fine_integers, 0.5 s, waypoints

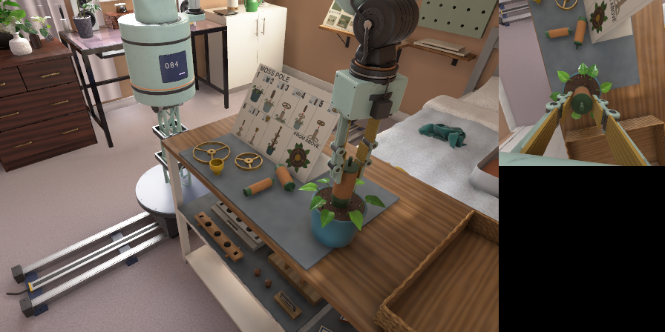R 1050 -16 230, 0 0 -100, 34 94 0, 49. Camera 1377 -596 698, -62 51 -60, 62 78 2
104978,-1613,22954,5396,30910,-13,4871

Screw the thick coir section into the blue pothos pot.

104965,-1608,22833,17283,26277,-7,4297
